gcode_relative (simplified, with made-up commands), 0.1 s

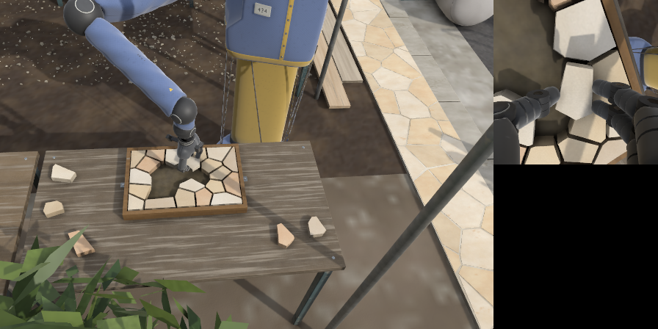R 602 -254 79, -22 1 -97, -93 28 22, 42, tips 0 -33 176, 15 30 178, -15 33 178. Base. Camera 1591 -15 1369, -62 -1 -79, -12 99 9

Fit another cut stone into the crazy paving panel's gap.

G91 G1 X0.8 Y0.3 Z-2.4 A0.0 B0.0 C0.0 S26.8
